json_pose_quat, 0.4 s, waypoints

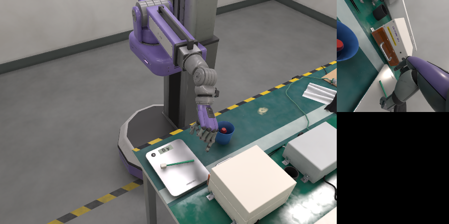R 195 615 103, 46 -3 -89, 1 100 -3, 51, tips 15 0 122, 15 95 121, 6 37 87, -8 31 79, -18 32 70. Camera 655 1140 894, -38 -62 -69, -86 52 1
{"arm": {"position": [0.195, 0.615, 0.103], "rotation": [0.236, 0.000, 0.972, -0.016], "gripper": 0.051, "thumb": [0.015, 0.000, 0.122], "index": [0.015, 0.095, 0.121], "middle": [0.006, 0.037, 0.087], "ring": [-0.008, 0.031, 0.079], "little": [-0.018, 0.032, 0.070]}}

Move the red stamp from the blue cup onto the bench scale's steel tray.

{"arm": {"position": [0.110, 0.600, 0.111], "rotation": [0.110, -0.002, 0.992, -0.061], "gripper": 0.032, "thumb": [0.015, 0.014, 0.122], "index": [0.015, 0.083, 0.123], "ring": [-0.008, 0.031, 0.078]}}
